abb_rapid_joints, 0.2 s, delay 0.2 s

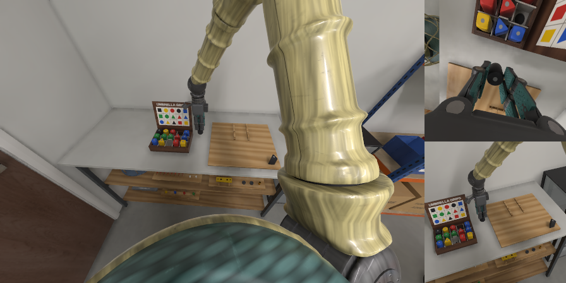R joints 141 7 5 104 -11 -41 127, 731 -226 145, -6 3 -100, 88 -47 -6, 30. Torso joints 611. Base. Head -24 46. Camera 124 -33 661, 64 -28 -72, -41 -91 0
MoveAbsJ [140.5,7.3,5.2,103.9,-11.5,-40.8,126.8], vmax, fine, tool0;
g_MoveTo 30.2;
Set_torso [610.7];
Set_base [0.0,0.0,0.0];
Set_head [-24.0,45.8];

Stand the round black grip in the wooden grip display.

MoveAbsJ [135.2,2.9,9.9,93.3,-9.1,-46.4,130.0], vmax, fine, tool0;
g_MoveTo 0.0;
Set_torso [609.7];
